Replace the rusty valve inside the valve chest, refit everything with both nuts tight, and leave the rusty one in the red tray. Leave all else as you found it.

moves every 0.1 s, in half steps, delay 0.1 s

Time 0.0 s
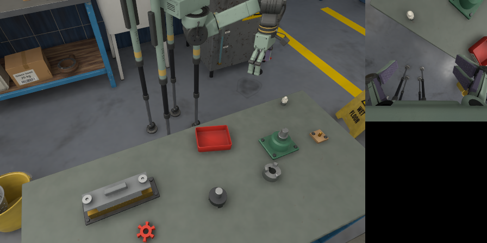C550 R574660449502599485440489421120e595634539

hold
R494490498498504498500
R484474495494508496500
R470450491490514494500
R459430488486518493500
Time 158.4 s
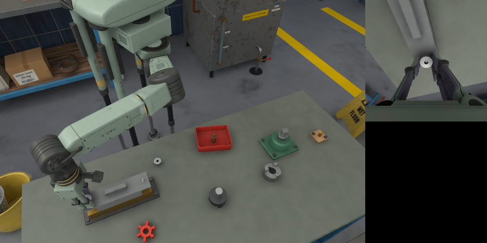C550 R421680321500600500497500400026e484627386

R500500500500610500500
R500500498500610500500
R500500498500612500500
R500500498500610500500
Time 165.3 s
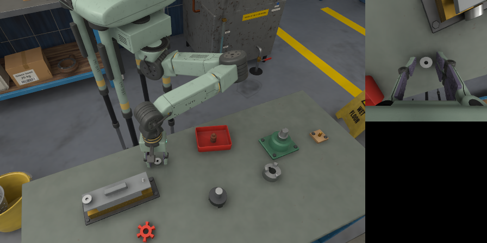C550 R470699365500600500400500501046e540637422

hold
hold
hold
hold
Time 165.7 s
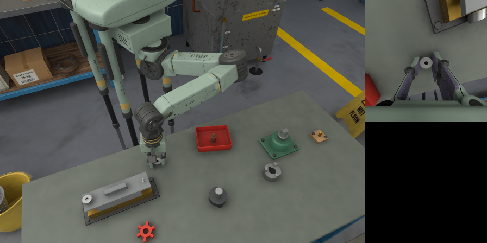C550 R470699365500600500400500497027e540637422

hold
R500500500500500500495
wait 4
R500482500500484500500
R500460500500466500500
R500436500500444500500e494480504
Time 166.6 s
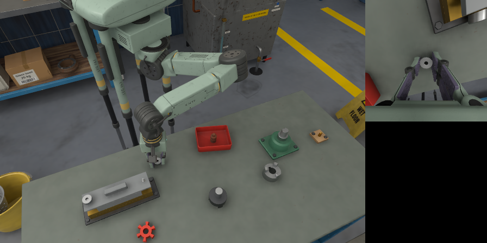C550 R470698365500600500400500493026e540636422

R500420500500428500500e492476504
R498418492500418500500e488478495
R495420482500412500500e479470489
R489436466502410500500e473480473
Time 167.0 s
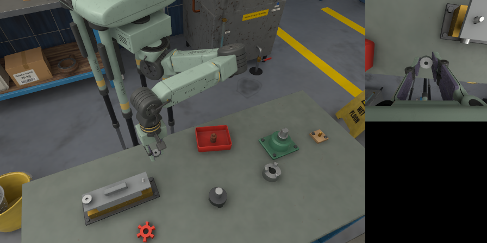C550 R470682364500600500416500446026e538631423

R484452453500410500500e464480464
R479472433500410500500e458484454
R477486423500412500500e453496444
R477502425500418498500e456502448
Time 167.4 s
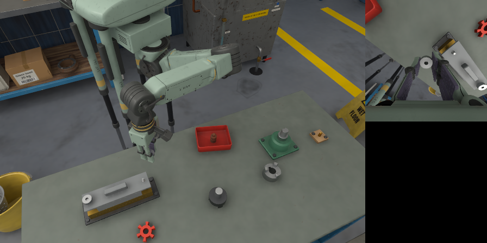C550 R467671354500600501469500405026e531626416

R479512431498424498500e456492460
R484518449498438500500
R491520468498454500500
R497520484498468500500
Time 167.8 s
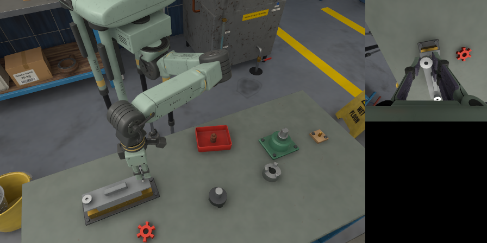C550 R462673340500600501524501403026e521625406

R500516494498478500500
R500510498
hold
R500500500500500500500
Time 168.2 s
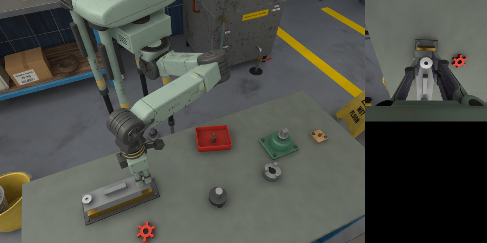C550 R462676338500600500541500409026e520625406

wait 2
R500502500
R500506500
R502510500
R502510500
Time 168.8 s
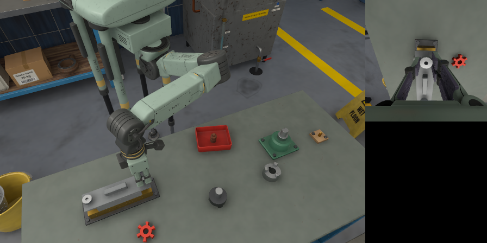C550 R462677338500600500541500409026e520625405

R500510502
R500512500
R500510500
R500500500
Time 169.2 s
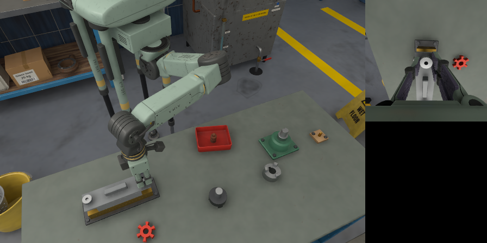C550 R462679338500600500541500409026e521626405

hold
hold
hold
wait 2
R500500500500548500500
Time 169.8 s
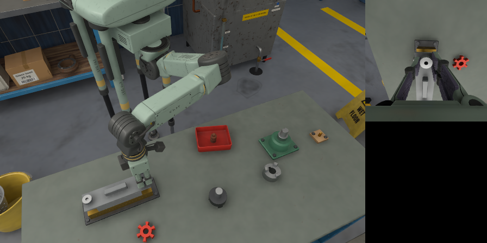C550 R462679338500600500541500409026e521626406

R500500500500598500500
R500500500500618500500
R500500500500616500500
R500500500500616500500
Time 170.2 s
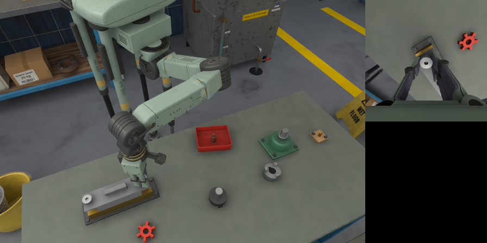C550 R462679338500600500474500403026e522631404

R500500500500616500500
R500500500500616500500e503534488
R500500500500618500500
R500500502500616500500e500514494
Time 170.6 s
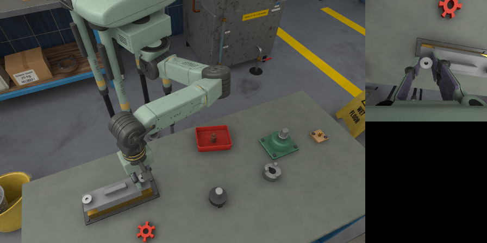C550 R462679337500600500409500458026e523637401

R500500502500616500500e500496502
R500500502502616500500
R500500502502616500500e500498500
R502500502500618500500e500492502
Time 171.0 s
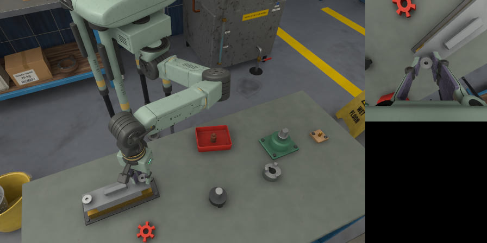C550 R462679337500600500409500542026e523639401

R502500502500618500500
R502500502500614500500e500498500
R502500500500616500500e498494500
R502500500500618498500
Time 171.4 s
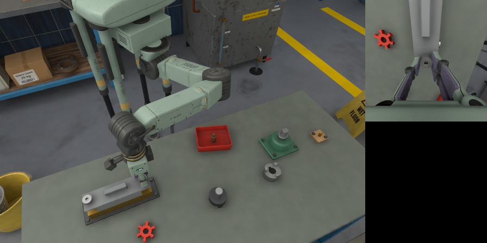C550 R462679338500600500475500597026e523639401

R502500500500616498500e498496500
R502500500500616500500e498490502
R502500500500618500500
R502500500500616500500e500500500
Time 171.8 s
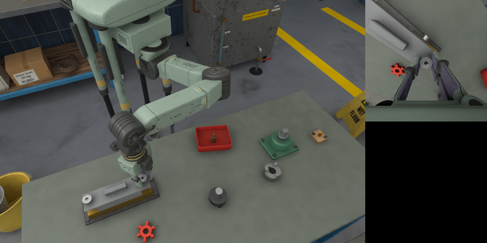C550 R462679338500600500559500581026e523638401

R502500500500616500500e500494502
R502500500500616500500
R502500500500616500500e500496502
R502500498500618500500
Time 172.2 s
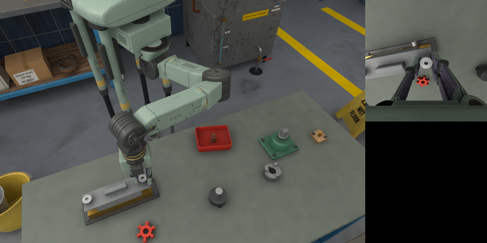C550 R462679338500600500600500508026e523640401

R502500498500610500500e500506498
R500500498500570500500
hold
hold
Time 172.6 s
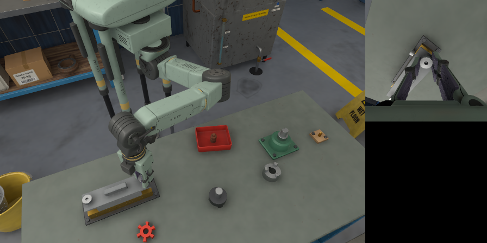C550 R462679338500600501585500447026e523640400

hold
R500500500500500500510
hold
hold
hold
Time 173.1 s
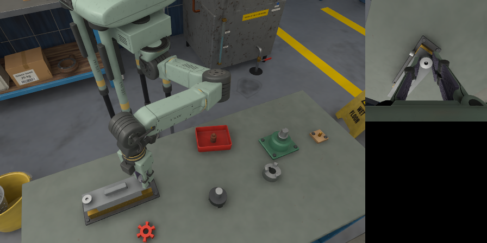C550 R462679338500600501584500446031e523640400

hold
hold
R500500500498474500500
R500500498498426500500
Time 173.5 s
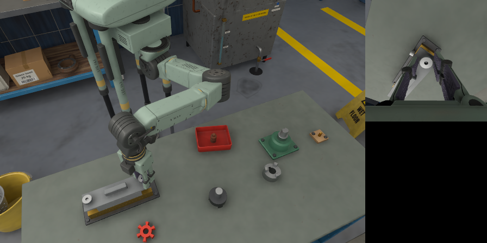C550 R462679338500600500586500449036e523640400

R500500500500394500500
R498500500500384500500
R500500500500384500500
R500498500500384500500
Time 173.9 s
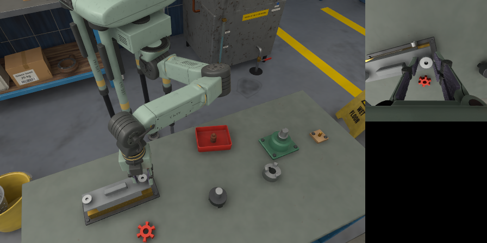C550 R462679338500600500597500523036e523636402

R500500500500382500500
R500500500500382500500
R500500500500380500500e500496502
R500498500500384500500
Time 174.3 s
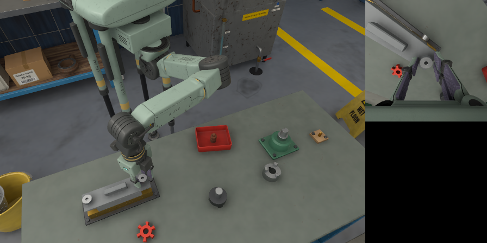C550 R462679338501600500543500590036e522629404

R500500500500384500500e502506500
R500500500498382500500
R500502500498384500500e502504500
R500498500500384500500e502502500
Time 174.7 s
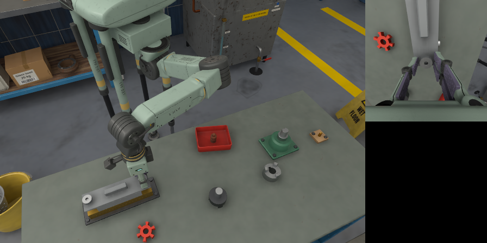C550 R462679338500600500458500591036e522630404

R500500500500384500500e500502498
R500500500500384500500e500500500
R500500500500382500500e500496502
R500500500500384500500e502502500
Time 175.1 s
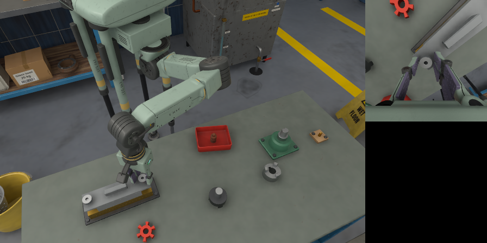C550 R462679338500600500403500526036e522630404

R500500500500382500500
R500500500500384500500e500504498
R502498500500382500500e500502500
R500502500500384500500e500504498
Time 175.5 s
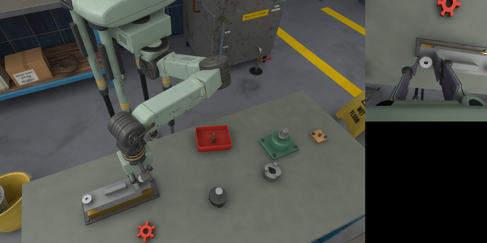C550 R462679338500600500418500442036e522630404

R500500500500382500500e500500500
R500500500500382500500e500498500
R500500500500380500500e500502498
R500500500500382500500
